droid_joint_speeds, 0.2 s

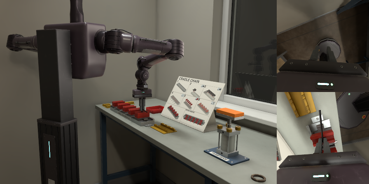R joints 80 53 -102 116 -75 -14 104, 378 -201 93, 0 -1 -100, -75 66 0, 4. L joints 80 97 -96 132 -77 -10 -22, 284 369 141, -1 0 -100, 57 -82 0, 26. Torso joints 792. Base. Camera -977 -970 471, 85 50 -17, 51 -86 0

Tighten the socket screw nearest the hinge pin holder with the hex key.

[0.14, -0.04, -0.18, 0.00, 0.08, 0.06, 2.03, 1.00, -0.01, 0.00, -0.01, 0.00, 0.01, -0.01, 0.00, 0.77, 0.003, 0.000, 0.000, 0.00]
